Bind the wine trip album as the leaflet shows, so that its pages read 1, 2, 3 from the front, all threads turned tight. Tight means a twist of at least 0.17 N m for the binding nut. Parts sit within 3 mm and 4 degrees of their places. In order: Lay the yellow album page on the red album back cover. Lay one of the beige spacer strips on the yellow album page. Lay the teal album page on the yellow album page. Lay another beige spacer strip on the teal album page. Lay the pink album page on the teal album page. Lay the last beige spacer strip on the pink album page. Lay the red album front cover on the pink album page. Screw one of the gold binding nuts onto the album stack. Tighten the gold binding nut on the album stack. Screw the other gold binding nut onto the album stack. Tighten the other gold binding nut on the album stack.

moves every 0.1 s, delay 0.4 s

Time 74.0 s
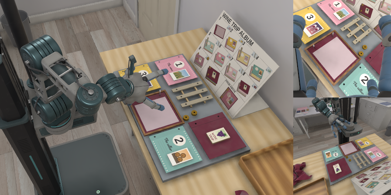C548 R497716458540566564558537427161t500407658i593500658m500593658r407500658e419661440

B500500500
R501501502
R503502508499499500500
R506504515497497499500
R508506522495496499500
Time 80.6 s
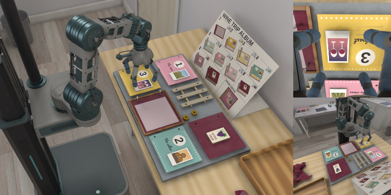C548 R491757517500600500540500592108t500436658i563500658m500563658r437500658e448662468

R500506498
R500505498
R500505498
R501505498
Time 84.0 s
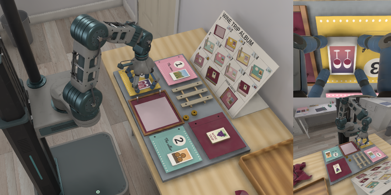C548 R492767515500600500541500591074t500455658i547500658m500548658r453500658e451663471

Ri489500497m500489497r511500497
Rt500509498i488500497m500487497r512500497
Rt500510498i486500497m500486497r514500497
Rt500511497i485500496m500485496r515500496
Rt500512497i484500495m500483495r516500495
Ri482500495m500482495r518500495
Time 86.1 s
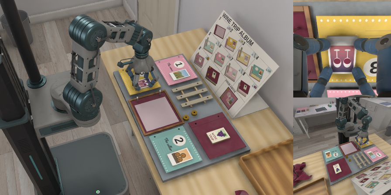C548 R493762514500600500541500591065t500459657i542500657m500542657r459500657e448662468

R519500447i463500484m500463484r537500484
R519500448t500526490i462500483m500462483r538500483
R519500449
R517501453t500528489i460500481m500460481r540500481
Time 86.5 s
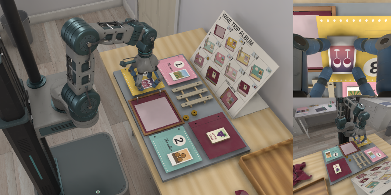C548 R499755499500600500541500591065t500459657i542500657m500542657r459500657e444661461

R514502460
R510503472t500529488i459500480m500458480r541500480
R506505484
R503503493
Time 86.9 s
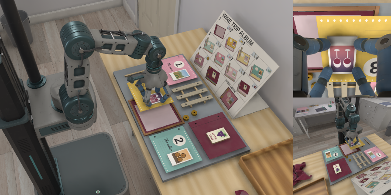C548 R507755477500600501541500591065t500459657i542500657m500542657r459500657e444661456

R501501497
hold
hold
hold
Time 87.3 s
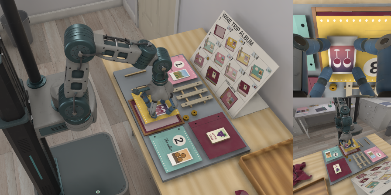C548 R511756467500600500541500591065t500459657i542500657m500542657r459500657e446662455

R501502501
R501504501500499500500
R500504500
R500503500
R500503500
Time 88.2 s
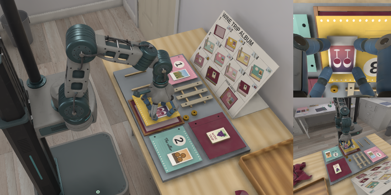C548 R511758467500600500540500592065t500459657i542500657m500542657r459500657e447662455

hold
R500506500
R500513500
R500517500
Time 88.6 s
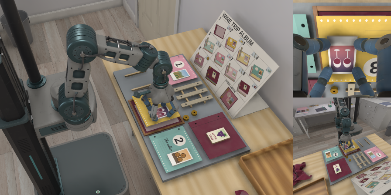C548 R511759467500600500540500592065t500459657i542500657m500542657r459500657e447662455

R500517500
R499514500
R500510500
R500505500
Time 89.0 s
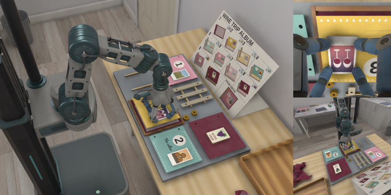C548 R511763467500600500540500592065t500459657i542500657m500542657r459500657e449663456

hold
hold
Rt500526490i462500483m500462483r538500483
Rt500514496i478500493m500478493r522500493
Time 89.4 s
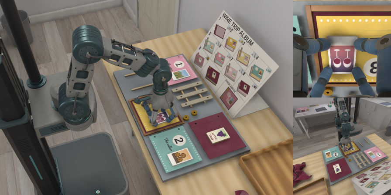C548 R511768467500600500540500592065t500459657i542500657m500542657r459500657e452663456

Rt500499500i499500499m500498499r501500499
Rt500494500i506500500m500506500r493500500
Rt500492500i507500500m500507500r492500500
Rt500492501i508500501m500508501r491500501
Rt500497500i504500500r496500500
Rt500501500i501500500m500501500r499500500
Rr501500500
R500499500t500501500
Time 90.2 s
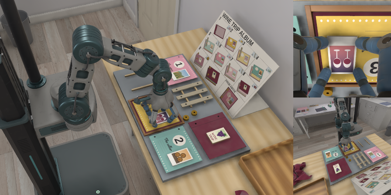C548 R511768467500600500540500592077t500451657i547500657m500547657r452500657e452664456

R500496500m500499500r501500500
R500492500
R500486501
R500481501
R501475502500500496500
R503471504502500488500
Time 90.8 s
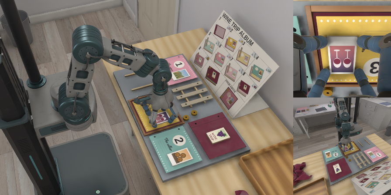C548 R511767466500600500540500592078t500452657i549500657m500548657r452500657e451663456

R506473510504500481500
R512480519506500477500
R517488526508500475500
R519493529509499476500
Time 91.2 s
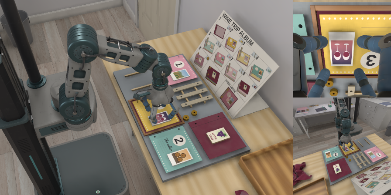C548 R512758467505600501540498592077t500452657i549500657m500548658r452500657e442661454

R520496529509499478500
R521497530509499482500
R522497530509499487500
R522497530507499491500
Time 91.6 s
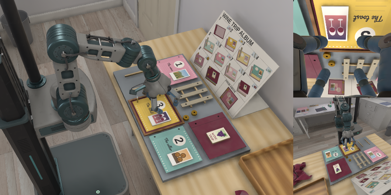C548 R518750476537592510536476590077t500452657i549500657m500548658r452500657e430660452

R523498530505499496500
R523498531503498502500
R523499531500499508500e533506515
R523501531497499512500
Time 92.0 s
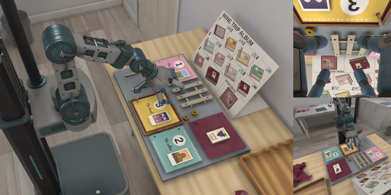C548 R527748489557579522527457586077t500452657i549500657m500548658r452500657e433660453

R522505529495499516500
R522510527493499520500
R517514520490500522500
R511514513489500523500
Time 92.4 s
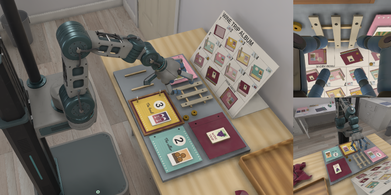C548 R537748502552582524528457586077t500452657i549500657m500548658r452500657e447662460

R507513508489500522500
R504512504489500520500
R501509502492500514500
R500505501496500507500
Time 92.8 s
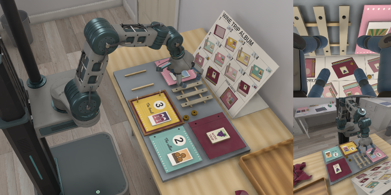C548 R544753512525596513537478590077t500452657i549500657m500548658r452500657e469668474

hold
hold
hold
R500502500t500511500i488500500m500488500r512500500
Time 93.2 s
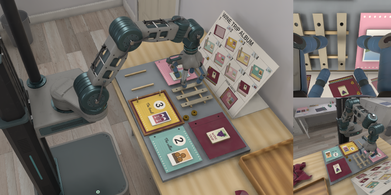C548 R545757513501600501540499592077t500452657i549500657m500548658r452500657e481673482

R500505499
R500507499t500512500i488500500m500488500r512500500
R500509500t500503499i496500499m500495499r504500499
R500511500t500512496i481500494m500481493r519500494
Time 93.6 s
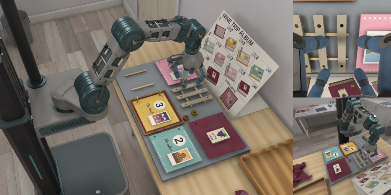C548 R544758513500600500540500592073t500454657i547500657m500546658r453500657e482674483

R500512500t500502500i497500499m500496499r503500499
R500511500t500512496i482500493m500482493r518500493
R500509500t500498502i504500503m500506503r495500503
R500507500t500505499i491500498m500492498r509500498
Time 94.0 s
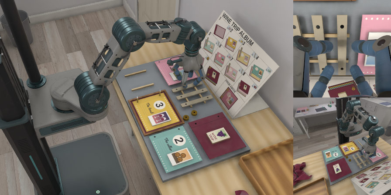C548 R544761513500600500540500592048t500466656i534500656m500533656r466500656e483674483

R500507500t500494503i508500504m500508504r492500504
R500507500t500497502m500507503r494500503
R500506500t500496502i508500503r492500503
R500505500
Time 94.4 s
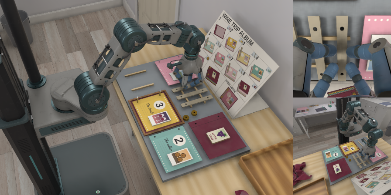C548 R545765513500600500540500592035t500471656i526500655m500525655r474500655e484675484

R500503500
R500502500
hold
hold
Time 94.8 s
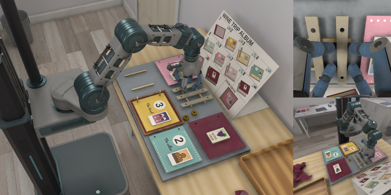C548 R545768513500600500540500592044t500468657i531500657m500531657r469500657e484676484

hold
Rt500512500i488500500m500488500r512500500
hold
Rt500506500i494500500m500494500r506500500
Rt500507496i487500494m500487494r512500494
Rt500518489i472500483m500471483r528500483
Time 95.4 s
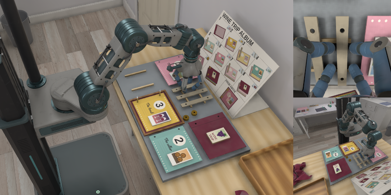C548 R545769513500600500540500592044t500469657i531500657m500532658r469500658e485676484

R500500500t500524485i463500475m500464475r536500475
Rt500519489i470500480m500469480r530500480
Ri471500480m500471480r529500480
Rt500518489i470500480m500470480r530500480
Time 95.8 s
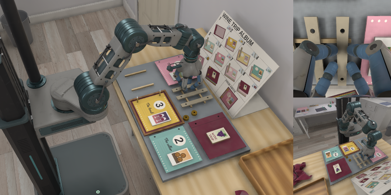C548 R545769513500600500540500592028t500477657i524500657m500524658r477500657e485676484

Rt500519489i469500479m500469479r531500479
Rt500520488i468500478m500468478r532500478
Rt500521487i467500477m500467477r533500477
R500497500i467500476m500466476r534500476
R500489500t500522486i466500475m500466475r535500475
R497478499i465500474m500465474r535500474
R491469497t500523485i464500473m500464473r536500473
R479472492
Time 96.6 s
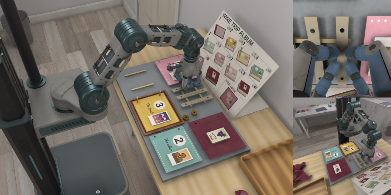C548 R545768513500600500540500592020t500480655i519500655m500519655r480500655e484676484

R464485486
R454495483
R450499482
R450500482
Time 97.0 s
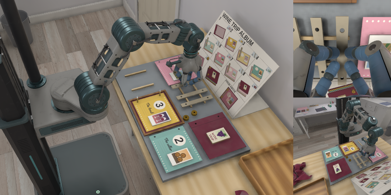C548 R542758512500600500540500592020t500480655i519500655m500519655r480500655e478671481

R450500481
R453500483
R459501485
R469503489
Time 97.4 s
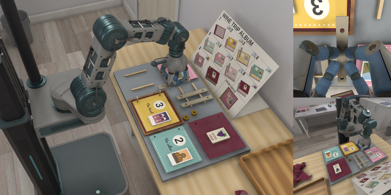C548 R523756505501600500540500592020t500480655i519500655m500519655r480500655e461664471

R480505493
R489504496
R495502498
hold
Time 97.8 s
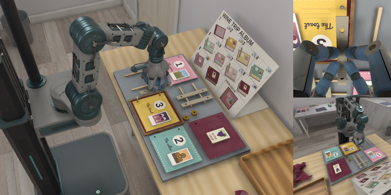C548 R504756497501600500540500592020t500480655i519500655m500519655r480500655e447661463

hold
hold
R500503500
R500505500501500500500
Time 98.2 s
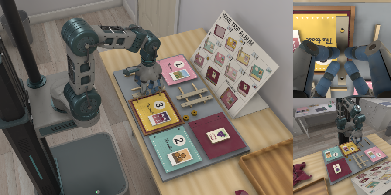C548 R500758496500600500540500592020t500480655i519500655m500519655r480500655e445660461

R500504500
R500503500
R500503500
R500503500
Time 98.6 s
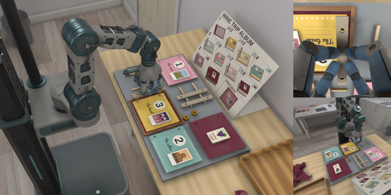C548 R500759496500600500540500592020t500480655i519500655m500519655r480500655e445660462

R499502500
hold
R500500500
hold
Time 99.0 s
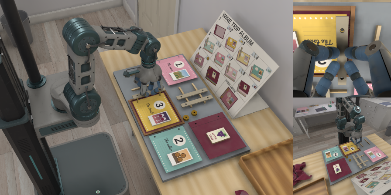C548 R500760496500600501540499592020t500480655i519500655m500519655r480500655e446661462

R500501500
R500506500
R500512500
R500515500
R500516500e507505503
R500513500
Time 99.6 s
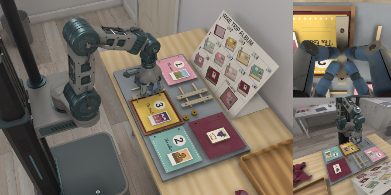C548 R500761496500600501540499592020t500480655i519500655m500519655r480500655e446661462

R500509500
R500504501
hold
hold
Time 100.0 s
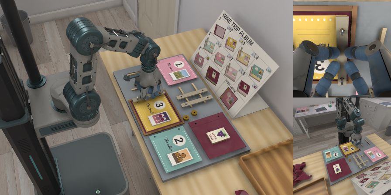C548 R500767496500600500540500592020t500480655i519500655m500519655r480500655e449662464

hold
hold
Rt500510493i478500485m500478485r522500485
Rt500485501i510500499m500510499r491500499
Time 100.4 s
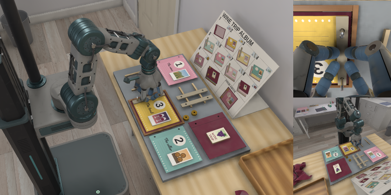C548 R500769496500600501540499592020t500480655i519500655m500519655r480500655e450662464

Rt500471503i533500502m500533502r467500502
Rt500463504i539500503m500539503r462500503
Rt500475502i530500503m500531503
Rt500486500i513500500m500513500r487500500
Rt500493500
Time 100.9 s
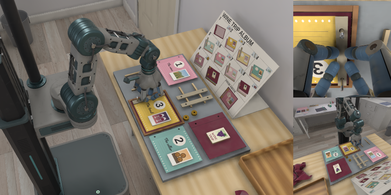C548 R500769496500600501540499592040t500468656i527500655m500527655r473500655e450662464

hold
Rt500498500
R500499500
R500493500t500501499
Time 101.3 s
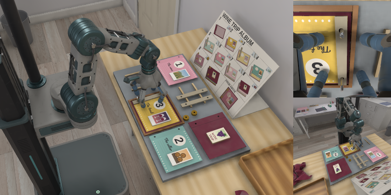C548 R500769496500600501540500592094t500443658i555500657m500556657r444500657e450662464

R500485500t500503499
R500475499t500503500
R501468497500500499500
R505467487503500493500
R508471474506500487500
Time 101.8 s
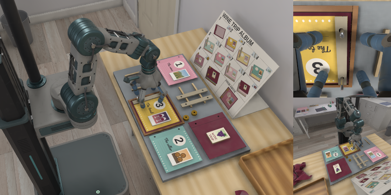C548 R500767496500600501540500592095t500442657i556500657m500556657r444500657e448662463

R511481463507500482500
R514492458505500478500
R515497455502501477500
R514498454500502478500
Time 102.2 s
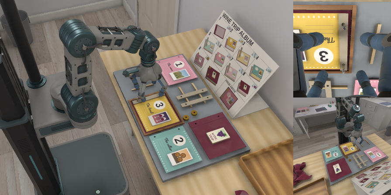C548 R502754492507600504540494592093t500444657i556500657m500556657r444500657e437660456

R514498455497502480500
R515498456494502483500
R516498456492503488500
R516498456491503493500
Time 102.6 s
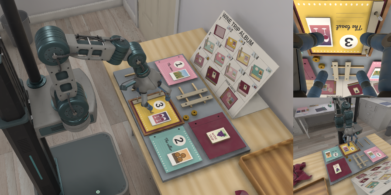C548 R508750474537592510535476590093t500444657i556500657m500556657r444500657e420660449

R517498456491503499500
R518497456492503504500
R518498456493503509500e530502495
R518499456495502514500e537504492
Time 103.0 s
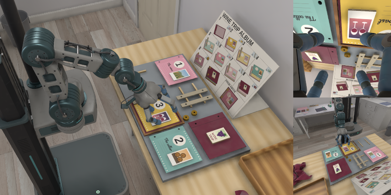C548 R515749456556583502533476591093t500444657i556500657m500556657r444500657e416660449

R517502456499502518500
R519506459502501520500
R515513466504501522500
R511516475505500522500
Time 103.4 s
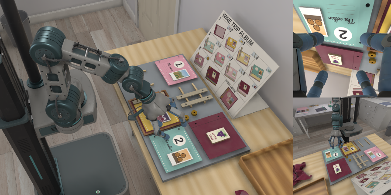C548 R523748436548587491537489592093t500444657i556500657m500556657r444500657e429661447

R508516487506500519500
R504513495506500516500
R501507499503500510500
hold
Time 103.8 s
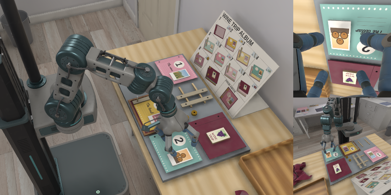C548 R529752420519598494540498592093t500444657i556500657m500556657r444500657e453667442

hold
hold
R500508500
R500516500
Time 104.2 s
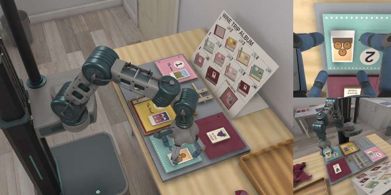C548 R530756418499600500540500592093t500444657i556500657m500556657r444500657e464672440

R500521500
R500521500
R500517500
R500513501
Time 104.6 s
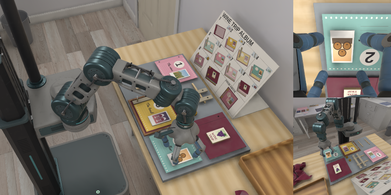C548 R530758418500600500540500592093t500444657i556500657m500556657r444500657e465672439

R500507501
hold
hold
Rt500512500i488500500m500488500r512500500
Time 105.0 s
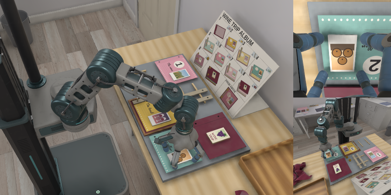C548 R530766418500600500540500592093t500444657i556500657m500556657r444500657e467674439

hold
Rt500512500i488500500m500488500r512500500
Rt500501500m500493500r501500500
Rt500504499i493500499m500493499r507500499
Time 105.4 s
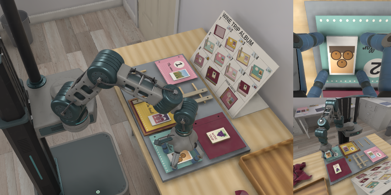C548 R530767418500600500540500592090t500446657i554500657m500554657r446500657e467674439

R500501500
Rm500495498
Rt500506499i492500498m500492498r509500498
Rt500507499i491500498m500491498r509500498
Rt500507499i490500498m500491498r510500498
Rt500507499i490500498m500490498r510500498
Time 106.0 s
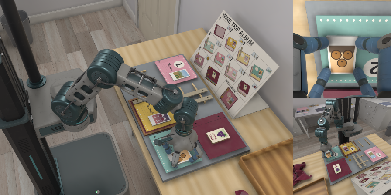C548 R530767418500600500540500592069t500456657i544500657m500544657r456500657e467674439

Ri489500498m500489498r512500498
R500498500t500508498i487500497m500488497r513500497
R500489500t500509498i486500497m500486497r514500497
R499477504t500510498i485500496m500485496r515500496
R496468512t500511497i483500495m500484495r517500495
R491473525i482500495m500482495r518500495
R485486540t500512496i481500494m500481494r519500494
R482496549t500513496i480500494m500480494r521500494
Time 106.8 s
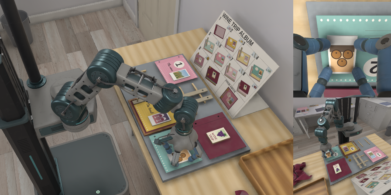C548 R530764419500600500540500592065t500458657i542500657m500542657r458500657e465672440

R481499552t500514496i478500493m500479493r522500493e479491515
R481500553t500515495i477500492m500477492r523500492
R480500552t500516495i476500492m500476492r524500492
R482500550i475500491m500475491r525500491
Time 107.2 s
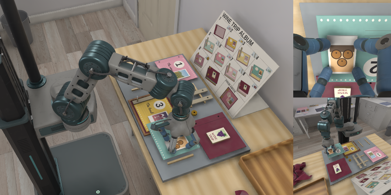C548 R525755431500600499540500592064t500458657i542500657m500542657r458500657e457666446

R484501545t500517494i473500490m500474490r527500490
R487502534t500518494i472500490m500473490r528500490
R492504522t500519494i471500489m500471489r529500489
R496505512t500520493i470500488m500470488r530500488
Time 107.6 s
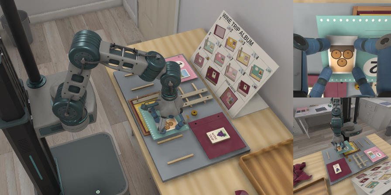C548 R517755453500600499540501592064t500458657i542500657m500542657r458500657e448663452

R499503506i469500488m500469488r531500488
Rt500521492i468500487m500468487r532500487
R500500500501500500500t500522492i466500486m500467486r534500486
Rt500523491i465500485m500466485r535500485
